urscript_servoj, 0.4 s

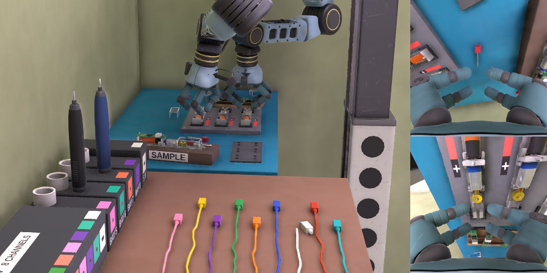R joints -19 15 -44 118 -9 -100 48, 210 -103 27, -1 -15 -99, 100 -5 0, 24, tips 19 -20 109, 19 20 109, -19 19 109, -19 -20 109. L joints 44 50 -91 122 -145 71 149, 331 127 71, 19 -8 -98, 37 93 -1, 20, tips 18 18 108, 19 -18 108, -19 -18 108, -19 17 108. Torso joints 875. Base. Camera 160 1763 526, 9 -95 -30, -100 -9 0
servoj([-0.3391, 0.2673, -0.7666, 2.0568, -0.1541, -1.7452, 0.8378]) # right
rq_move(201) # right
set_thumb([0.019, -0.020, 0.109]) # right
set_index([0.019, 0.020, 0.109]) # right
set_middle([-0.019, 0.019, 0.109]) # right
set_ring([-0.019, -0.020, 0.109]) # right
servoj([0.7757, 0.8672, -1.5837, 2.1346, -2.5280, 1.2320, 2.5997]) # left
rq_move(209) # left
set_thumb([0.018, 0.018, 0.108]) # left
set_index([0.019, -0.018, 0.108]) # left
set_middle([-0.019, -0.018, 0.108]) # left
set_ring([-0.019, 0.017, 0.108]) # left
set_torso([0.875])
set_base([0.000, 0.000, 0.0000])

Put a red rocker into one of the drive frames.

servoj([-0.5027, 0.2440, -0.2986, 2.3041, 0.0144, -1.8272, 1.0689]) # right
rq_move(200) # right
set_ring([-0.019, -0.019, 0.109]) # right
servoj([0.7228, 0.8256, -1.6039, 2.0277, -2.5848, 1.1591, 2.5935]) # left
set_thumb([0.018, 0.018, 0.109]) # left
set_index([0.019, -0.018, 0.109]) # left
set_middle([-0.019, -0.018, 0.109]) # left
set_ring([-0.019, 0.018, 0.109]) # left
